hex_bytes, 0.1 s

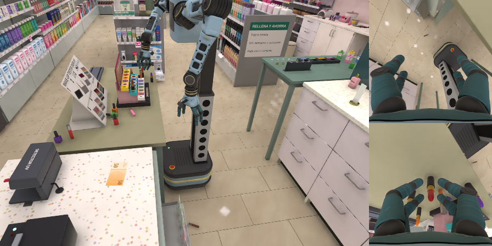R -300 641 1625, -15 97 -21, 82 0 -58, 26, tips 18 -21 131, 19 21 131, -19 22 131, -19 -22 131. L 44 624 927, 0 100 0, -76 0 65, 100, tips 18 58 131, 19 -58 131, -19 -57 131, -19 58 131. Base. Camera 1610, 2 58 81, 100 -3 0

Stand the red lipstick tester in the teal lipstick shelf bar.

8177FC834800800800C378008008008008008008008008008008008008008008008008008001B6800800800800800800800800800800800800800800800
